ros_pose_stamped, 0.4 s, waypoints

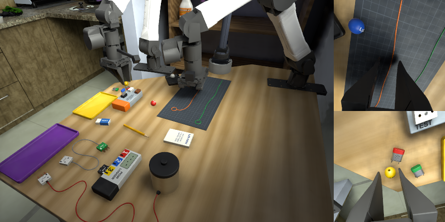R 251 -340 24, 4 -1 -100, 97 -22 4, 32. L 208 -52 19, -10 6 -99, 1 100 6, 32. Camera 864 91 411, -73 -31 -60, -36 93 -4
right_pose: {position: {x: 0.2510, y: -0.3401, z: 0.0240}, orientation: {x: 0.782, y: 0.623, z: 0.010, w: 0.018}}
right_gripper: {position: 0.0320}
left_pose: {position: {x: 0.2084, y: -0.0518, z: 0.0191}, orientation: {x: -0.003, y: -0.998, z: -0.028, w: 0.049}}
left_gripper: {position: 0.0320}

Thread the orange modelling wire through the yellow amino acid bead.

right_pose: {position: {x: 0.2512, y: -0.3402, z: 0.0208}, orientation: {x: 0.782, y: 0.623, z: 0.010, w: 0.018}}
left_pose: {position: {x: 0.2087, y: -0.0519, z: 0.0155}, orientation: {x: -0.002, y: -0.998, z: -0.020, w: 0.056}}
